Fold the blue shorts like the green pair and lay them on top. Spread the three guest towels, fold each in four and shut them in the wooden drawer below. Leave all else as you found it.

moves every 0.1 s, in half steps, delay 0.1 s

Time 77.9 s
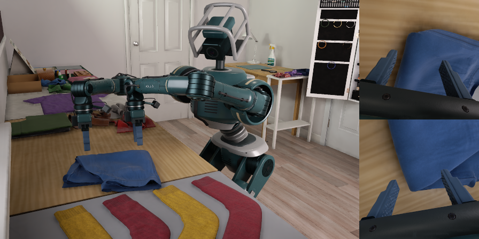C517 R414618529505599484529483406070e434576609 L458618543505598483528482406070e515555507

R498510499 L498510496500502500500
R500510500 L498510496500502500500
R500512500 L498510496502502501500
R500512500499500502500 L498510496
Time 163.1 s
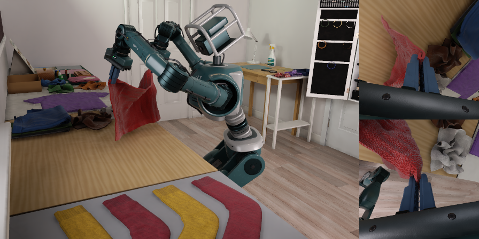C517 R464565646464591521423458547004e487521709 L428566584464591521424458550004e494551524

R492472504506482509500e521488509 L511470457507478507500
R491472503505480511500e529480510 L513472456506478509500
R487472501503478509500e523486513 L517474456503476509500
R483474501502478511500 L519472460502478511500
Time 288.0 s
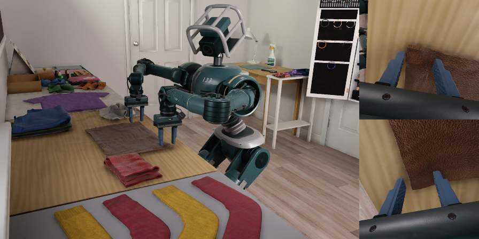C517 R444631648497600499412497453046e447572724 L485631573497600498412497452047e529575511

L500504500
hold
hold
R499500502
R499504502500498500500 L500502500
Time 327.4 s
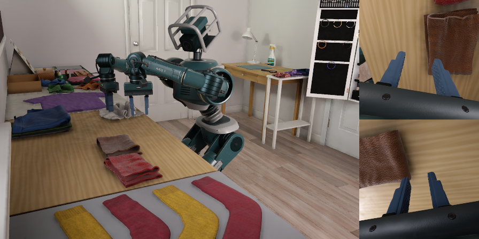C517 R422602599504600494454508588029e438565672 L457596570501600500401501485045e528563554

B499486500
B499491500
B500496500
hold
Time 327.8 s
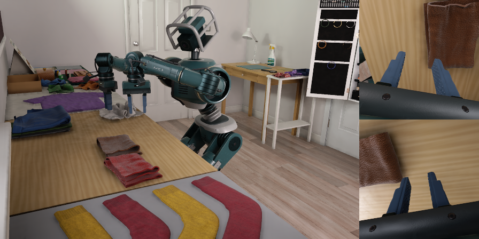C517 R420602604504600493454508588029e435565678 L454596575501600500401501485045e525563560

hold
hold
hold
R494492539502500501504 L482498520500510500500
R487484578503500502507 L464496541500518500500
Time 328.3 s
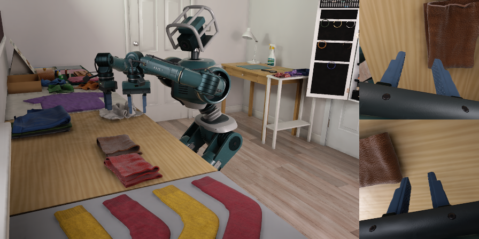C517 R420602604504600494454507588029e435565678 L454596575501600500401501485045e525563560

R481482595 L456496552500522500500
R486484591502500501503e442500584 L461498548500522500500
R488484588504498501500e457482584 L463498550500522500500
R488486588504498501503e467470583 L460498553502522501500
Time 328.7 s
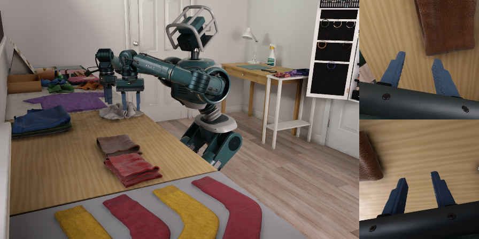C517 R416598622502600495454505588039e420566697 L446596584501600500400501500045e515562563

R490488584504500501500e475472582 L464498555502522501500
R492492581504500501503e482476579 L466498555500522500500
R492494578503500502500e486480572 L467498557499522502500
R492496574503500502500 L468500560499522502500
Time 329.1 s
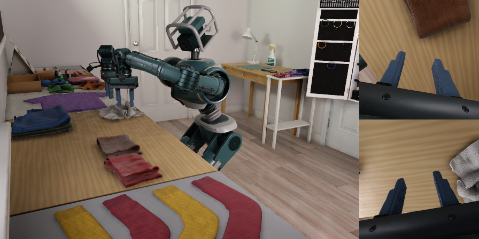C517 R414596640501600498453502588045e414560715 L438595596501600500401501517045e505560568

R497498570504500501500 L469502561502524501500
R503500569e495492566 L471502562502526501500e460492531
R513502568e501482570 L473502563500528500500e461490534
R523502568e503490569 L474504564500528500500e459496537
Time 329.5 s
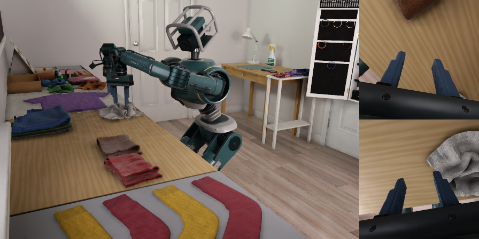C517 R413596656500600500453500588045e412559730 L431596610500600500406500535045e495559575

R534504568e502502566 L473508566500528500500e460500538
R543506566e505506565 L472508568500530500500e459500540
R551508567e507506562 L474508572500530500500e459502545
R560510566e511506560 L474512572502528501500e460504546
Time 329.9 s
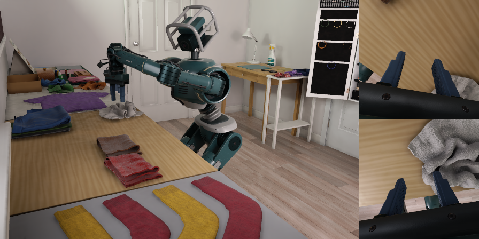C517 R420597671500600500453500588045e413558745 L425597625500600500417500555045e486558583

R565512565e513504557 L476514573502528501500e463504550
R569512562 L479512572500528500500
R576514562 L478512577500530500500
R574516556 L480514573500528500500
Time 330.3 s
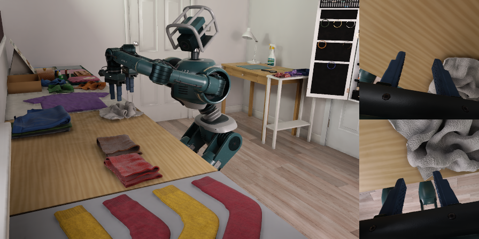C517 R434599686500600500453500588045e415559758 L420600641500600500431500572045e477559594

R546510532 L489510546500516500500
R515502510
R501500498 L499500497502500501500
hold
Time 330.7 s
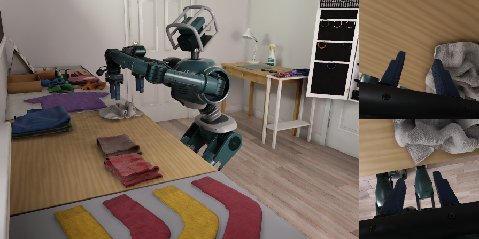C517 R444602694500600500453500588045e417560763 L417601651500600500441500581045e473560602

R498502499500498500500 L499502502
R498510499500496500500 L496510509500494500500
R498520499500492500500 L494520520500488500500
R497526501502490501500 L493526524502486501500
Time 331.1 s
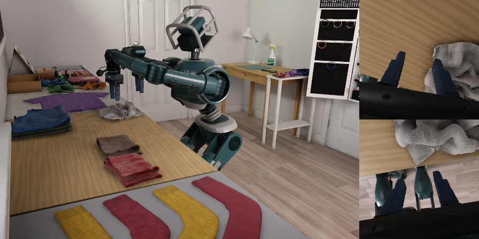C517 R444603694500600500452500588045e417560763 L417602652500600500439500580045e472561603

R497526501502490501500 L493526524502486501500
R498524499500492500500 L493526524502486501500e493504514
R498526499500492500500 L493526524501486503500
R497526498501490503500 L493524524501486503500
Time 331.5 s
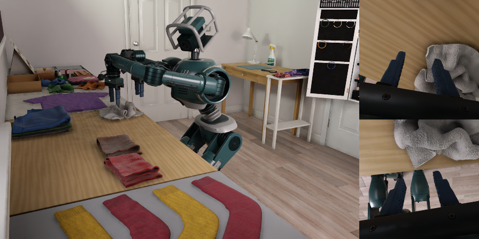C517 R443608694500600501446499584045e416563763 L415608657499600501431499573045e470563606

R497526498502490501500 L493526524502486501500
R497524501502492501500 L493526524500486500500
R497524501500490500500 L493526524500486500500
R498526499500490500500 L493526524502486501500
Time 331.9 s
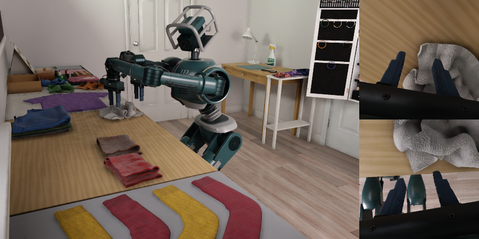C517 R443614693499600502440498580045e415566762 L414614663498600501424498565045e469565609

R498526499502492501500 L493524522502486501500
R497526498502492501500 L493524524501486503500
R497522501500490500500 L493524524501486503500
R499514502 L496514514
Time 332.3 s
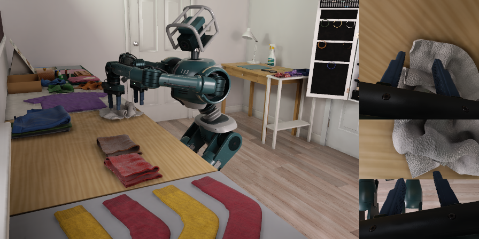C517 R442620693498600503434497575045e414569762 L412619668497600502417497556045e467568613

hold
L500500500
hold
R500500500 L500502500
R498510499 L501510498
